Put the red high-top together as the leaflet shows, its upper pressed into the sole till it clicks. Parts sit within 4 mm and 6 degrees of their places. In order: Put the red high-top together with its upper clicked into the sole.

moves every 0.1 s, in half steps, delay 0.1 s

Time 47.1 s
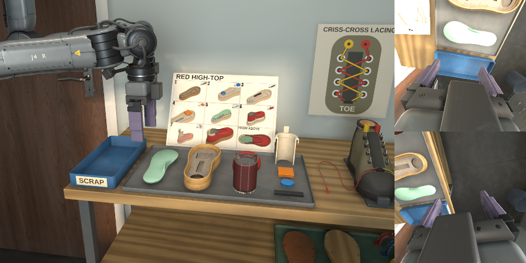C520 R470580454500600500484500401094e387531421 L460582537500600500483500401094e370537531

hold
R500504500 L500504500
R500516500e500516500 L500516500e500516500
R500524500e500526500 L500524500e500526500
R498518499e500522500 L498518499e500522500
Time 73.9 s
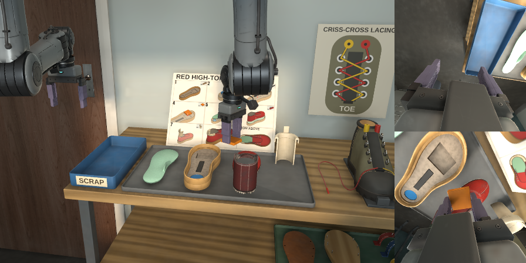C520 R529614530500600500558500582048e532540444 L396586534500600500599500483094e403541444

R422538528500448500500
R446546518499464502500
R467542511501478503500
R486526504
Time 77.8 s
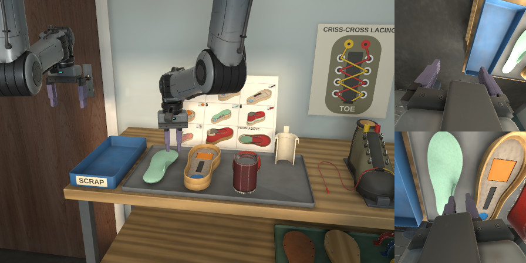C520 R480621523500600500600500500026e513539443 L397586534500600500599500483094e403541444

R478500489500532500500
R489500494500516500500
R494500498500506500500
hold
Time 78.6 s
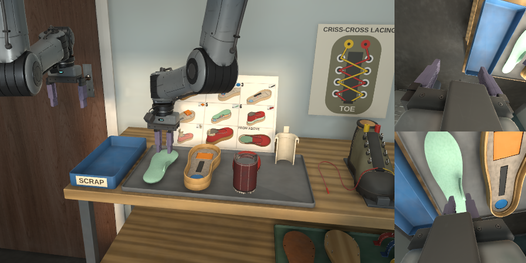C520 R476622520500600500598500478026e510539443 L397586534500600500599500483094e403541444

R501536503
R501544503
R500540500500498500500e500498515
R501528498e505500510
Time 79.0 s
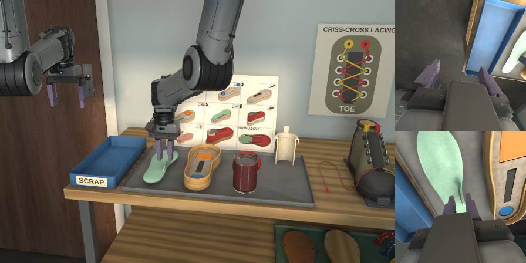C520 R476631521500600499598500479026e509538446 L396586534500600500599500483094e403541444

R502514501e503500505
Re500498500
R500500500
R501500498500500500474
hold
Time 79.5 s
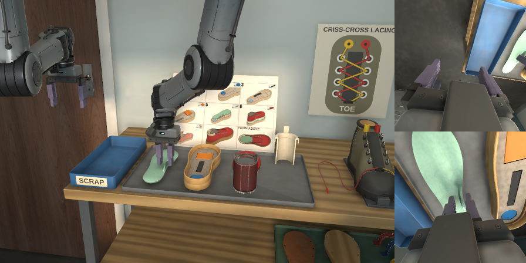C520 R476633521500600500598500479026e509538447 L397586534500600500599500483094e403541444

R500500500
hold
hold
hold
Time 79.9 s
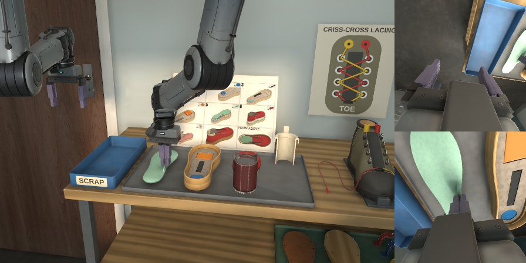C520 R477633521500600500598500479005e509538447 L397586534500600500599500483094e403541444

hold
hold
R500482500
R504462499
R525446495
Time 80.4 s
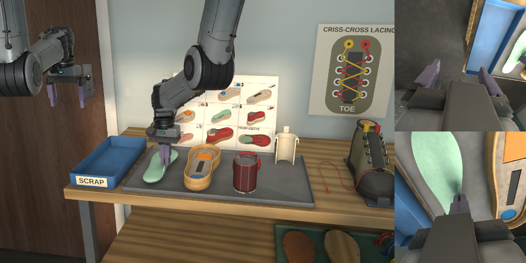C520 R476630521500600500598500479004e510539445 L396586534500600500599500483094e403541444

R551440491501500503500
R580456486501500504500
R602478482499500504500
R609494482499500504500
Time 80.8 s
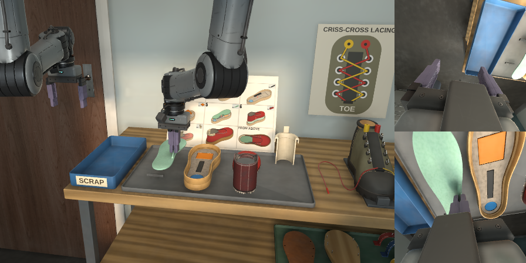C520 R490619518498600500598502479004e518541434 L397586534500600500599500483094e403541444

R604502483501500504500
R578512485
R549520491
R524516497500500500500
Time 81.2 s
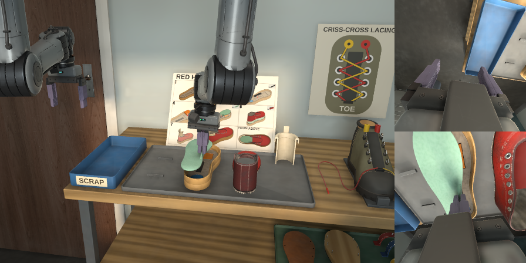C520 R510620515495600501598505479004e519541428 L397586534500600500599500483094e403541444

hold
hold
hold
hold
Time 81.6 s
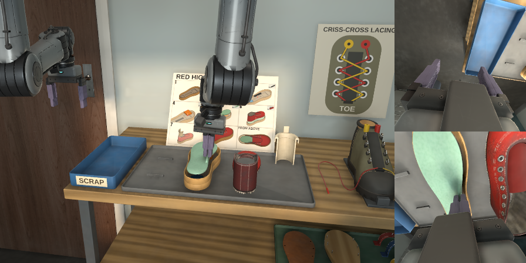C520 R511622515495600500598505479004e519541428 L397586534500600500599500483094e403541444

R500502500
R502506501
R502512501
R502518501499500502500
R502518501
